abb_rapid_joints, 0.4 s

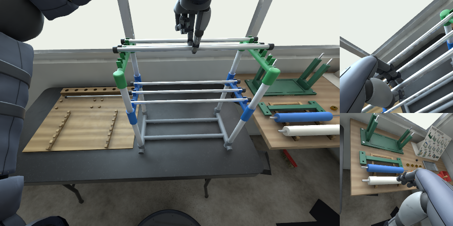R joints 98 97 -67 130 -103 96 -124, 381 -440 343, 0 0 -100, 88 -48 0, 96, tips 15 -12 123, 21 106 124, 4 106 125, -13 107 122, -28 104 102. L joints 118 13 -84 89 80 -98 80, 527 -20 436, 0 0 -100, -99 -11 0, 6, tips 15 -36 124, 24 -58 125, 6 -58 125, -10 -43 56, -22 -42 51. Torso joints 640. Base. Head 6 49. Camera 128 8 609, 66 6 -75, 10 -100 0
T_ROB_R: MoveAbsJ [98.1,97.1,-66.8,129.5,-102.9,95.8,-123.6], vmax, fine, tool0;
T_ROB_R: g_MoveTo 96.0;
T_ROB_R: Set_thumb [14.9,-12.0,123.1];
T_ROB_R: Set_index [21.1,105.6,124.2];
T_ROB_R: Set_middle [4.0,106.3,125.3];
T_ROB_R: Set_ring [-12.5,106.7,121.6];
T_ROB_R: Set_little [-28.1,104.4,102.2];
T_ROB_L: MoveAbsJ [118.2,12.7,-83.5,89.0,80.4,-98.1,80.4], vmax, fine, tool0;
T_ROB_L: g_MoveTo 6.5;
T_ROB_L: Set_thumb [15.4,-36.5,123.8];
T_ROB_L: Set_index [23.8,-58.2,124.8];
T_ROB_L: Set_middle [6.2,-57.7,124.9];
T_ROB_L: Set_ring [-10.3,-42.8,55.7];
T_ROB_L: Set_little [-22.1,-41.7,50.6];
Set_torso [639.9];
Set_base [0.0,0.0,0.0];
Set_head [5.6,48.8];

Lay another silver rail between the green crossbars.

T_ROB_L: MoveAbsJ [117.0,13.0,-84.1,90.6,79.4,-97.5,81.7], vmax, fine, tool0;
T_ROB_L: g_MoveTo 0.0;
T_ROB_L: Set_thumb [17.1,-52.6,117.7];
T_ROB_L: Set_index [21.7,-50.8,122.4];
T_ROB_L: Set_middle [5.5,-48.1,120.2];
T_ROB_L: Set_ring [-10.6,-42.2,56.3];
T_ROB_L: Set_little [-21.7,-41.7,50.5];
Set_head [5.7,48.7];
